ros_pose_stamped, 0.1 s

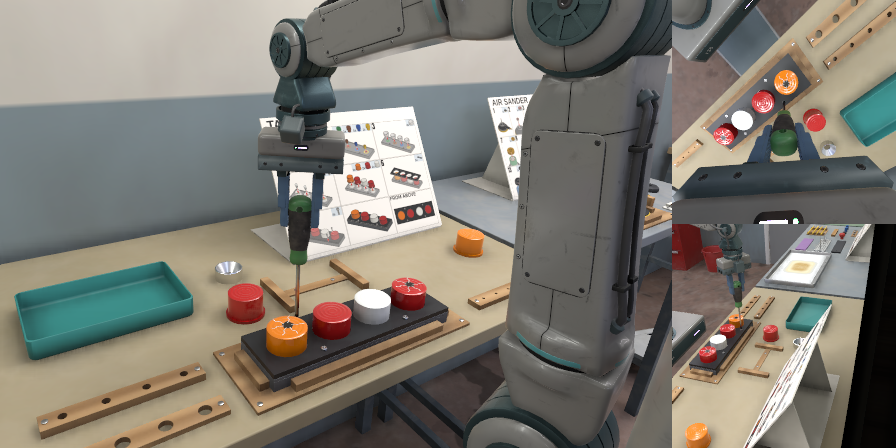R 448 33 1071, 1 -1 -100, 57 82 0, 31. Base. Camera -117 388 1351, 74 -55 -40, -57 -82 6
pose: {position: {x: 0.4479, y: 0.0332, z: 1.0712}, orientation: {x: 0.300, y: 0.954, z: -0.003, w: 0.004}}
gripper: {position: 0.0311}
base: {forward: 0.0000, left: 0.0000, turn_left: 0.000}

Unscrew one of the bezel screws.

pose: {position: {x: 0.4480, y: 0.0335, z: 1.0681}, orientation: {x: 0.294, y: 0.956, z: -0.004, w: 0.004}}
gripper: {position: 0.0004}
